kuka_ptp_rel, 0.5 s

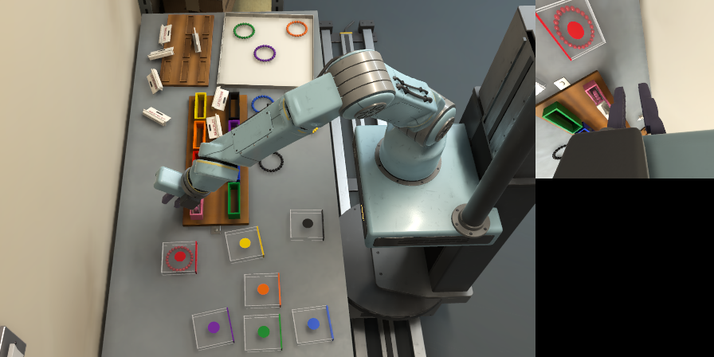R joints -44 36 -31 106 15 14 -83, 621 178 144, 54 -3 -84, 84 -7 54, 18. Torso joints 494. Base. Camera 442 833 1281, -2 -53 -85, -100 3 0

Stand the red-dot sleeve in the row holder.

PTP_REL {A1 -20.72, A2 13.26, A3 -10.11, A4 8.73, A5 16.95, A6 -27.01, A7 16.24}
